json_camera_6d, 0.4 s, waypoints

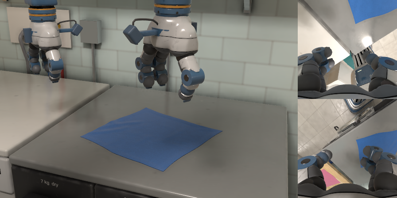R 36 -28 607, -2 94 34, -56 -29 78, 62, tips 0 -44 114, 15 41 114, -15 41 114. L -240 -69 834, -1 94 34, 56 29 -78, 61, tips 0 43 113, 15 -40 113, -15 -40 113. Camera 1252, 1 -94 -35
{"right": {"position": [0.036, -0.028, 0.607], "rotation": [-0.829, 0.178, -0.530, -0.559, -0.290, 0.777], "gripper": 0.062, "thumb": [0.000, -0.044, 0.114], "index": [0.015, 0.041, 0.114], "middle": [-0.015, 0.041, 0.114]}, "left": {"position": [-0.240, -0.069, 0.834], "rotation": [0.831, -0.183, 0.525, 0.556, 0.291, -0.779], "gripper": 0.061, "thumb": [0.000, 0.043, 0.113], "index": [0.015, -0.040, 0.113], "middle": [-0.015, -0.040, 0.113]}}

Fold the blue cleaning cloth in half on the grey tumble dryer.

{"right": {"position": [0.033, -0.002, 0.647], "rotation": [-0.961, 0.082, -0.264, -0.276, -0.329, 0.903], "gripper": 0.045, "thumb": [0.000, -0.034, 0.108], "index": [0.015, 0.032, 0.109], "middle": [-0.015, 0.032, 0.109]}, "left": {"position": [-0.210, -0.044, 0.843], "rotation": [0.962, -0.080, 0.262, 0.273, 0.333, -0.902], "gripper": 0.041, "thumb": [0.000, 0.031, 0.106], "index": [0.015, -0.028, 0.108], "middle": [-0.015, -0.028, 0.108]}}
